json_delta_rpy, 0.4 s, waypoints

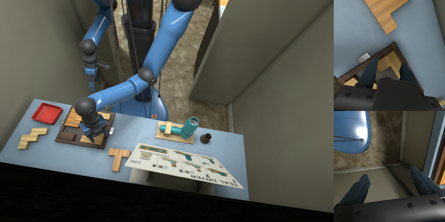R 201 -222 25, 34 -2 -94, 93 16 33, 94. L 522 -93 74, 19 -1 -98, 71 -69 14, 52. Base. Camera 723 173 834, -46 6 -89, -11 99 12

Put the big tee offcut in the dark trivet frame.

{"right": {"position": {"x": 0.0, "y": -0.1, "z": 0.0}}, "left": {"position": {"x": 40.2, "y": 51.6, "z": -1.5}, "rotation": {"roll": -1.3, "pitch": 8.3, "yaw": 32.0}}, "base": {"forward": -0.1, "left": 0.0, "turn_left": 0.0}}
